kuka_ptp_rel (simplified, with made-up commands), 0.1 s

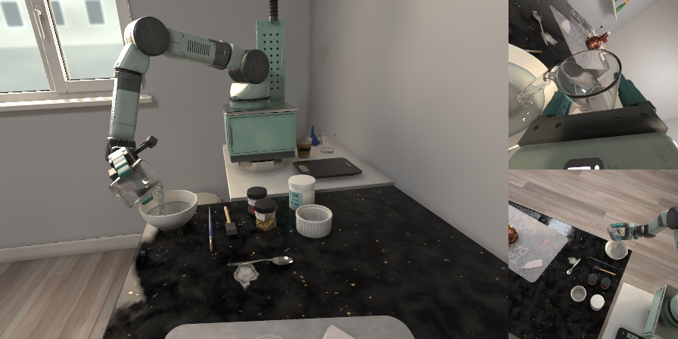R joints 59 69 2 93 96 78 -49, 462 -361 147, 92 38 -14, 27 -32 91, 79. Camera 1116 -165 416, -93 12 -36, 14 99 -4

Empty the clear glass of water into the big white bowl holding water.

PTP_REL {A1 0.29, A2 0.18, A3 0.18, A4 0.49, A5 0.28, A6 0.58, A7 -3.06}
GRIP(68.9)
